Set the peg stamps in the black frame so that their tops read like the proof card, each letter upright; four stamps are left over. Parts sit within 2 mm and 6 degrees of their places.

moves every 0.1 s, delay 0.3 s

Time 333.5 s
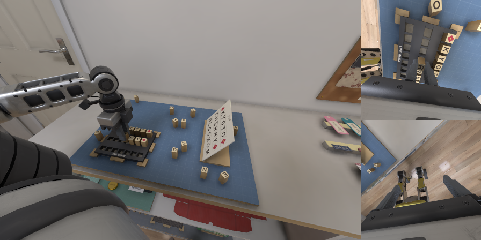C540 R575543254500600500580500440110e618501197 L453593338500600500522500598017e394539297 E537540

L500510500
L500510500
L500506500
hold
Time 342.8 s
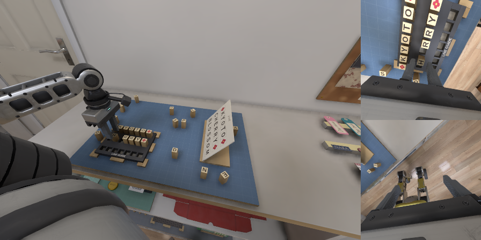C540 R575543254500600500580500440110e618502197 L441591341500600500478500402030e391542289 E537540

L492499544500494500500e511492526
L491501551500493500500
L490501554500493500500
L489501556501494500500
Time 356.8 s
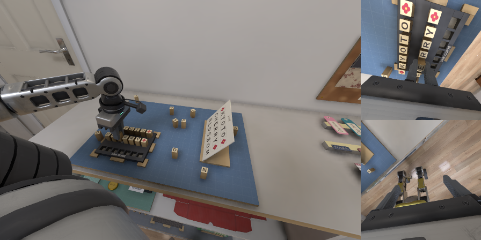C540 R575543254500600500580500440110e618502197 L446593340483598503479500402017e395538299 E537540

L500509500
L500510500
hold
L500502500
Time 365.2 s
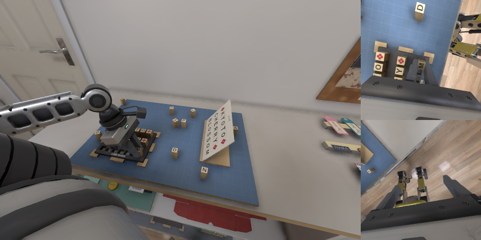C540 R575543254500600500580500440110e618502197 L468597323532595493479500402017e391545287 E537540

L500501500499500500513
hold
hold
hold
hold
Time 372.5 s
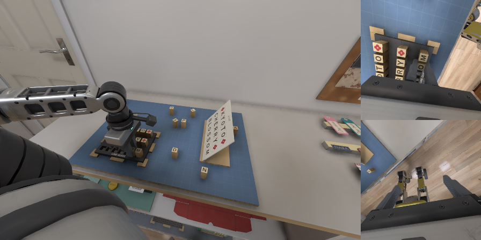C540 R575543254500600500580500440110e618502197 L462598325500600500478500402017e394536299 E537540

hold
L500499500
L500494500
L500489500
L500483500
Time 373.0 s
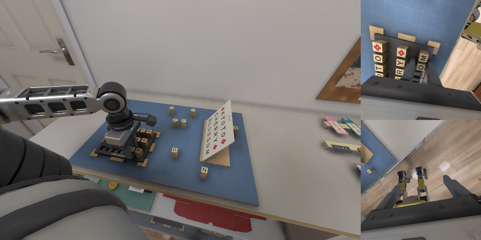C540 R575543253500600500580500440110e618502197 L462598325500600500479500402030e395536299 E537540

L499479501500501500500
L496482505500505500500
L493488511500511500500
L487494519500520500500
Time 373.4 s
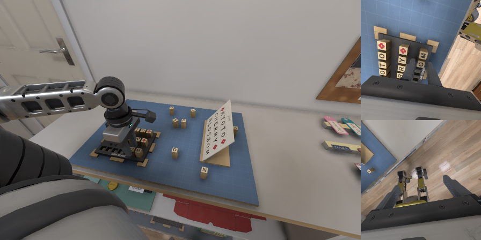C540 R575543254500600500580500440110e618502197 L462594325500600500479500402030e394536299 E537540

L481498527500528500500e498503495
L476500533500534500500e500505497
L474501538500538500500
L473501539500540501500
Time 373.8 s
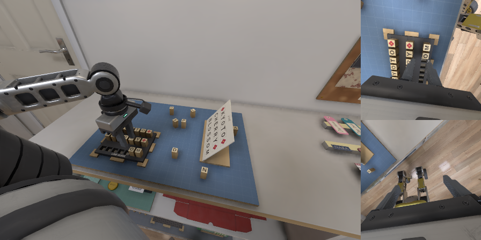C540 R575543254500600500580500440110e618502197 L460587328500600500467500406030e394537298 E537540

L473500539501541501500
L473500539501541500500
L473501539501540500500
L476500535501536500500
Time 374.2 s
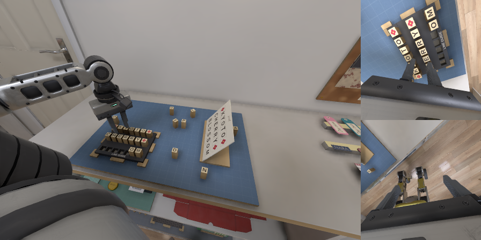C540 R575543254500600500580500440110e618502197 L447588345500600499419500441030e394537297 E537540

L480501529501530500500e506499510
L486505520501522500500
L492509513501514501500
L496508506500506501500
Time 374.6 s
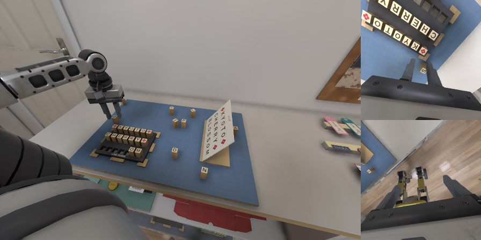C540 R575543253500600500580500440110e618502197 L436588362500600499400500495030e396535302 E537540

L499504502500502500500
hold
hold
hold
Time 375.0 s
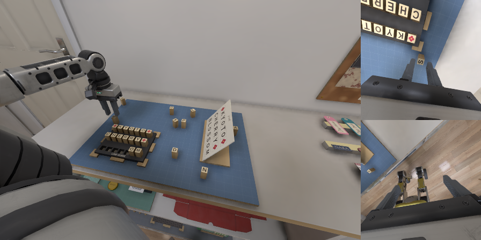C540 R575543254500600500580500440110e618502197 L431590368500600500402500518030e397534304 E537540

L501506500
L501512500
L500514501
L500513501
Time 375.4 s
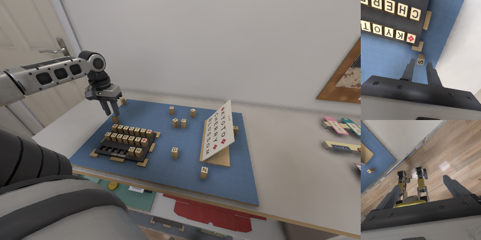C540 R575543254500600500580500440110e618502197 L431591368500600500402500519030e397534304 E537540

L500510500
L500505500500500500470
L500502500
hold
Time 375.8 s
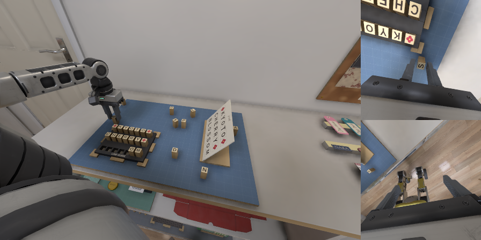C540 R575543254500600500580500440110e618502197 L432597368500600500402500519030e398534305 E537540

hold
L500499500
L500493500
L500484500
L500476500
L501472499500499500500
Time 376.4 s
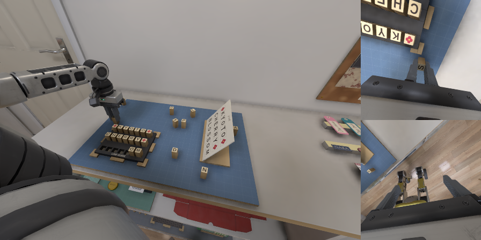C540 R575543254500600500580500440110e618502197 L432597368500600500402500519017e398534305 E537540

L503477495500495500500
L506486489500489500500
L511493481500480500500
L515498474500473500500e494509488
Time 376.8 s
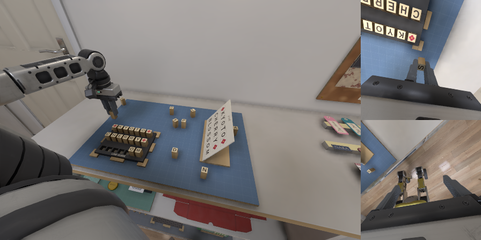C540 R575543254500600500580500440110e618502197 L432590368500600500402500519017e397534305 E537540

L519500468500466500500
L521501464499461500500
L521501461499460500500
L522500461499460499500
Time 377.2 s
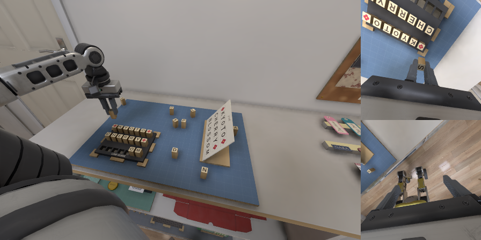C540 R575543254500600500580500440110e618502197 L436584360500600501400500490017e395536301 E537540

L522500461499459499500e498506492
L522500462499460500500
L520500467499464500500
L516501472499470500500
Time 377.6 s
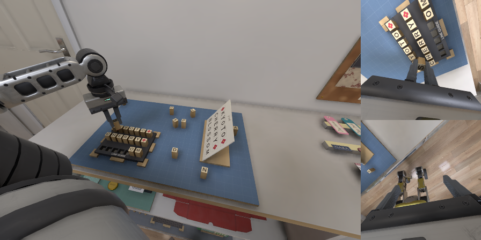C540 R575543254500600500580500440110e618502197 L446584344500600501423500436017e393538295 E537540

L511505481500479499500
L507510488500487499500
L503516494499493500500
L501520499e500503500
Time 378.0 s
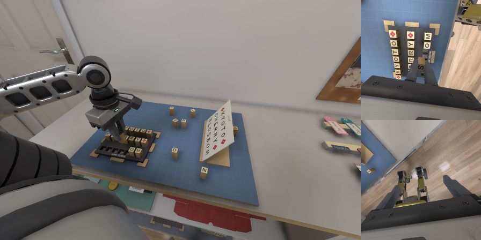C540 R575543254500600500580500440110e618502197 L454585329499600500467500406017e392539294 E537540

L500516501e499503499
L500508501
L500503500
hold
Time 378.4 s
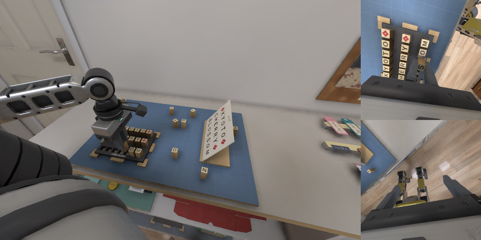C540 R575543253500600500580500440110e618502197 L456591326500600499479499402017e392539293 E537540

hold
L500501500
L500502500
L500505500
L500508500
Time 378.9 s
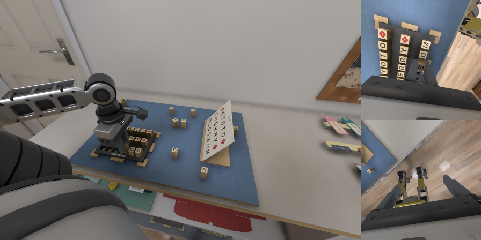C540 R575543254500600500580500440110e618502197 L456593326500600500479500402017e392539293 E537540

L500510500
L500510500
hold
hold
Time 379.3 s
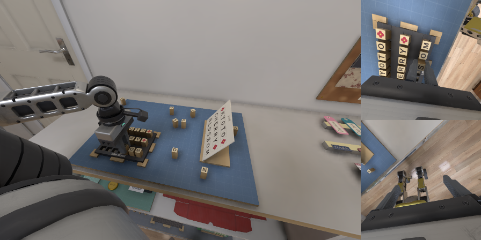C540 R575543254500600500580500440110e618502197 L456595326500600500479500402017e392539293 E537540

L500501500500500500510
L500501500500500500509
hold
hold
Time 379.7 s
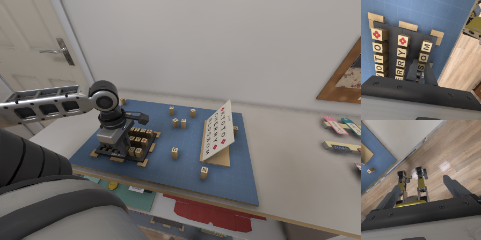C540 R575543254500600500580500440110e618502197 L456598326500600500479500402017e392538293 E537540

L500499500
L500495500
L500489500
L500483499
L501479500
